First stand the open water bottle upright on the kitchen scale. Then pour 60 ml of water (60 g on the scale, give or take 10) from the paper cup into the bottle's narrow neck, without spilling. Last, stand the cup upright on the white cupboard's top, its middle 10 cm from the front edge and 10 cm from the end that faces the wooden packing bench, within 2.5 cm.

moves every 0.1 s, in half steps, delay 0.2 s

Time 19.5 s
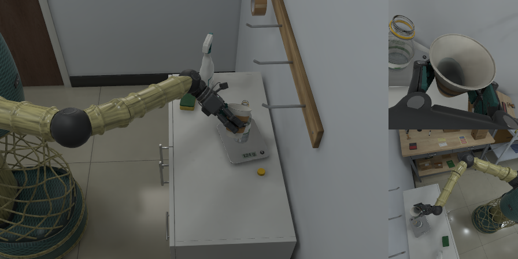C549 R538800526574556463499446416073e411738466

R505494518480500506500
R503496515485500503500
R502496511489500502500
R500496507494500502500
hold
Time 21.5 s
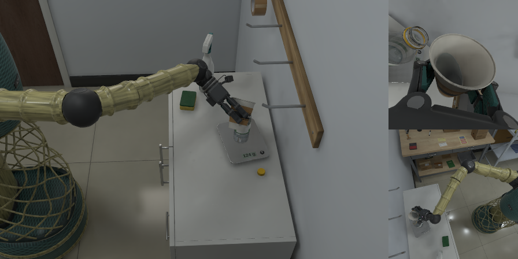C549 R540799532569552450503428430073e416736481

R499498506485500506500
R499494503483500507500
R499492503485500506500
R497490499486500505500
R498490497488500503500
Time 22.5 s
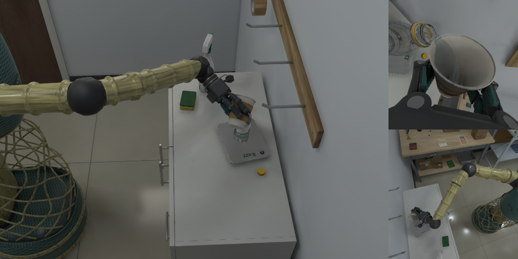C549 R540798533566545440509416447073e418734490

hold
R498498501498500501500
hold
R498496501497500499500
hold
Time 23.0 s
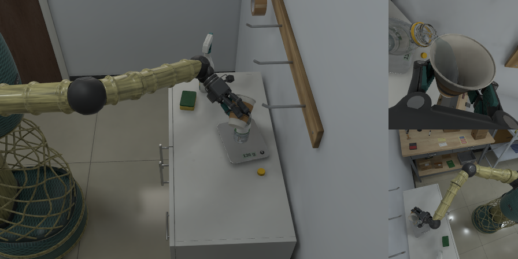C549 R540798533565545439510415448073e418734491

R498498501498500501500
R500498500498500501500
hold
R498498501497500499500
hold
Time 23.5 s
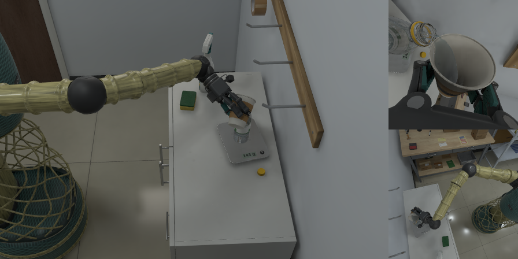C549 R540798533565544439510415449073e418734491

R499496503498500501500
hold
hold
R498498501498500501500
hold
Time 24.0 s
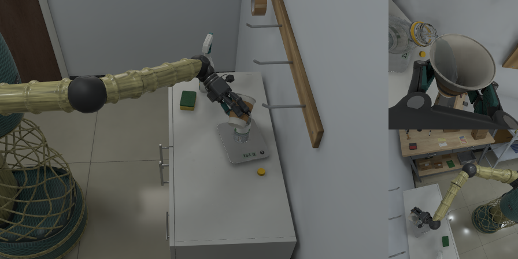C549 R540797533565544438510414450073e418734492

R500498500497500499500
R500498500
hold
R499496503498500501500
hold
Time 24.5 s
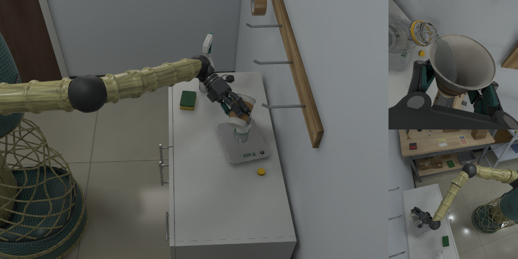C549 R540797533565543437511413452073e418734492

R498496501498500501500
hold
R498498501497500499500
hold
R499498503498500501500
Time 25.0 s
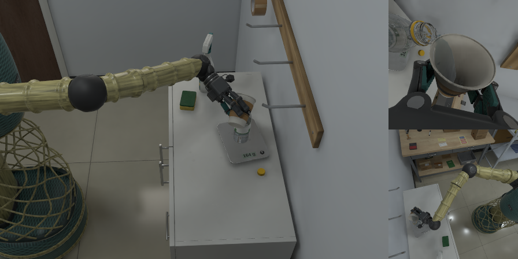C549 R540797533565542437511412453073e418733493

R500498500498500501500
hold
R500498500497500499500
hold
R498496501498500501500
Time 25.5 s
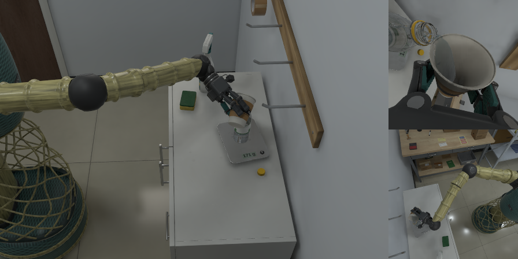C549 R540797533565542436512412455073e418733494

hold
R498496501498502501500
R499498503500500500500
R501504504509500496500
R500510500522500493500
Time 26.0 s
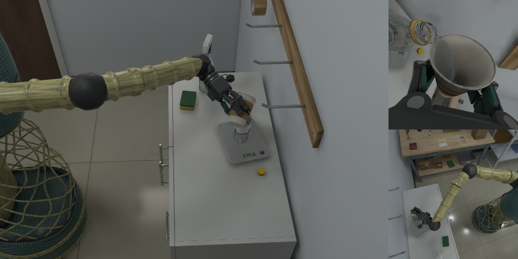C549 R540796534564541435512411455073e418733495

R499516498529500490500
R499516498533500488500
R498516501533500488500
R499514503529500490500
R499510503518498495500
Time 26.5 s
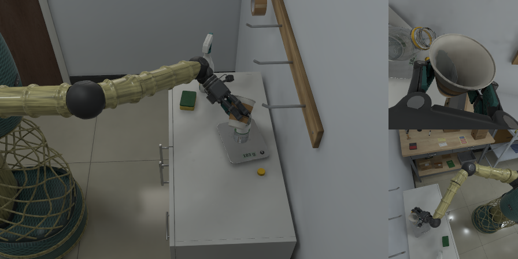C549 R540800534568550447504425434073e417736485

hold
hold
hold
hold
hold
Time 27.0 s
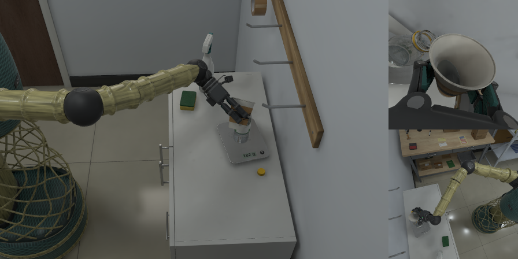C549 R540801534570553452503431428073e416737482

hold
hold
hold
hold
hold
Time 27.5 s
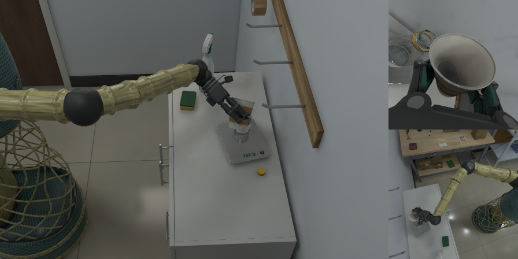C549 R540801534570553452503431428073e416737482

hold
hold
hold
hold
hold
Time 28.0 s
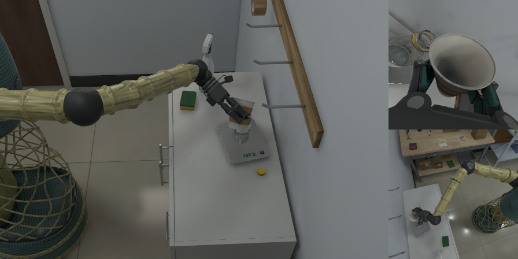C549 R540801534570553452503431428073e416737482

R497500495503500498500
R495500489508500497500
R491500477515500494500
R489502466523500491500e482514435
R483508454529502490500
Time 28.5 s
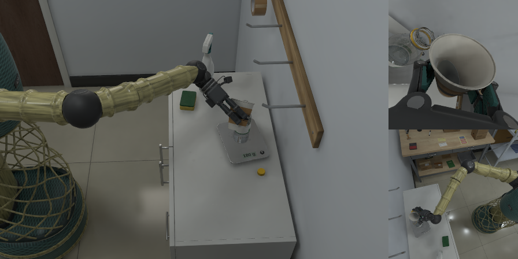C549 R539801532571554455501435424073e415737477

R478516442534502489500
R473524436535502488500
R469532429533504488500
R463538424533506488500
R460542420534506486500
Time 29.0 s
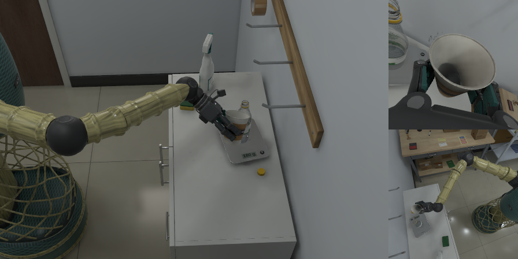C549 R532808514577557471492463407072e405743452

R461542418534506486500
R462542419533508488500
R462544419528508488500
R462544419524506489500
R461544418519506492500e439546435
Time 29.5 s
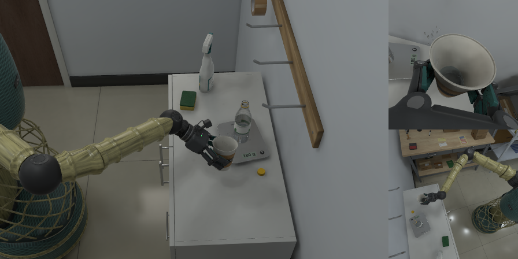C549 R523818494581555482484491402072e389754427

R461542418511506495500
R462542419505508497500
R460542420502508499500
R462542422500506500500
R465542427500506500500
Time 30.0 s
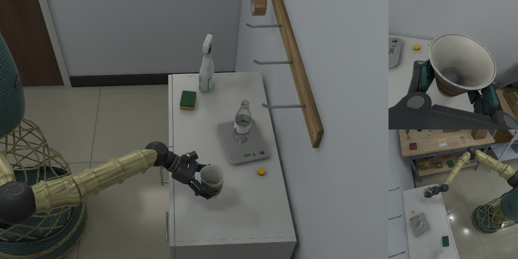C549 R512830471583553482477502403072e373763412

R473540443500506500500
R481536462
R489536481498502501500
R494534492
R499528498
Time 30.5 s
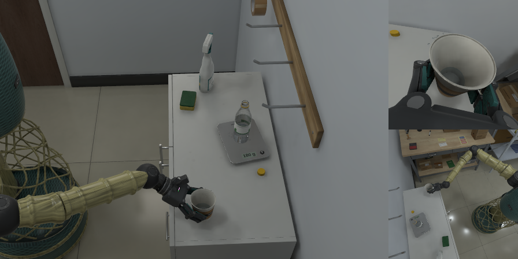C549 R506842457582553478473502404072e365767407

R498524501
R499518503
R499508503
hold
R498502501
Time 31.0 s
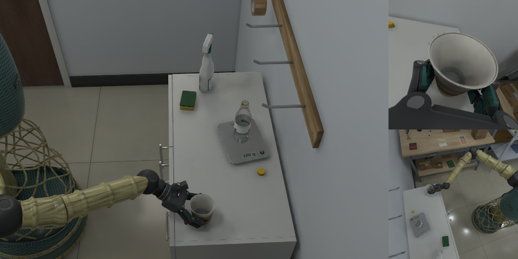C549 R506847457582553478473502404073e366769407

hold
hold
R501500502
hold
hold
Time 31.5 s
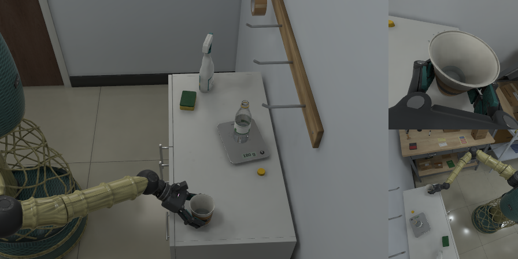C549 R506848457582553478473502404073e367769408

hold
hold
hold
R500500500500500500539
hold
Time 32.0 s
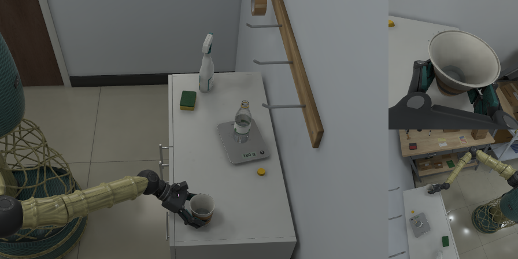C549 R506848457582553478473502404072e367770408

hold
hold
hold
hold
R495496503
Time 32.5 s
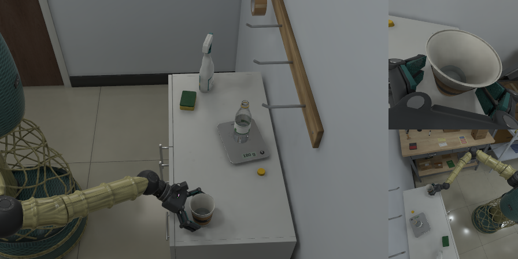C549 R506848457582553478473502404111e367770408

R487490506
R474482508
R459472511
R444462517
R433456519
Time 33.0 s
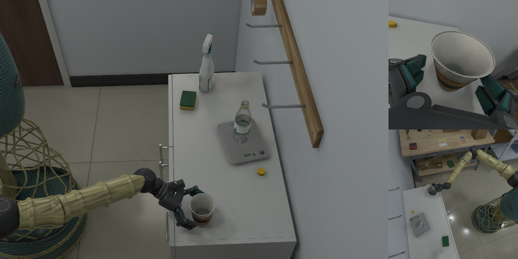C549 R500844458582553478473502404111e363768405

R431454520
R436458519
R450466515e461502478
R465478509e471504486
R480490506
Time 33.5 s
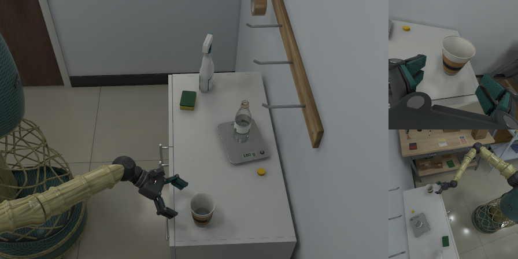C549 R484833463582553478473502404111e351766399

hold
R499498503
hold
R498498501
hold
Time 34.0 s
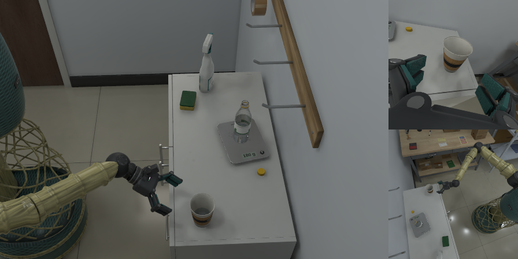C549 R481832463582553478473502404111e349766398

hold
hold
hold
hold
hold
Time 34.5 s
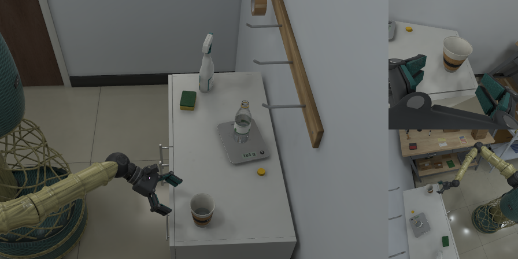C549 R481832463582553478473502404111e349766398

hold
hold
hold
hold
hold
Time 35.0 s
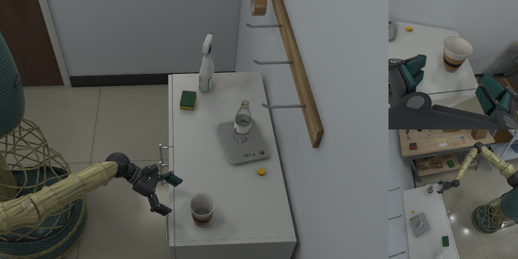C549 R481832463582553478473502404111e349766398

hold
hold
hold
hold
hold
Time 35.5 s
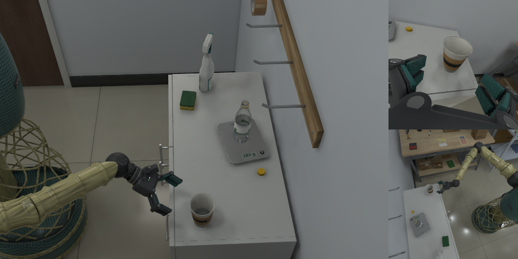C549 R481832463582553478473502404111e349766398

done
